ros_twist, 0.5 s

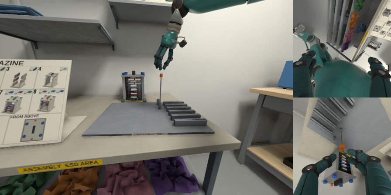R 482 -498 245, 33 0 -94, 2 100 1, 27, tips 0 -23 146, 12 21 147, -12 21 147. L 94 362 85, 40 -71 -58, 61 -27 75, 126, tips 0 75 145, 12 -74 147, -12 -74 147. Base. Head -46 16. Camera 173 -67 230, 67 -69 -28, -72 -70 0

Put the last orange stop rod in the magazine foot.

right_twist: {linear: {x: 0.000, y: -0.003, z: -0.070}, angular: {x: -0.01, y: 0.05, z: -0.01}}
right_gripper: {position: 0.027}
right_thumb: {thumb_x: 0.000, thumb_y: 0.000, thumb_z: 0.000}
right_index: {index_x: 0.000, index_y: 0.000, index_z: 0.000}
right_middle: {middle_x: 0.000, middle_y: 0.000, middle_z: 0.000}
left_twist: {linear: {x: 0.000, y: 0.000, z: 0.000}, angular: {x: 0.00, y: 0.00, z: 0.00}}
left_gripper: {position: 0.126}
left_thumb: {thumb_x: 0.000, thumb_y: 0.000, thumb_z: 0.000}
left_index: {index_x: 0.000, index_y: 0.000, index_z: 0.000}
left_middle: {middle_x: 0.000, middle_y: 0.000, middle_z: 0.000}
cmd_vel: {linear: {x: 0.000, y: 0.000}, angular: {z: 0.000}}
head: {pan: 0.00, tilt: 0.00}
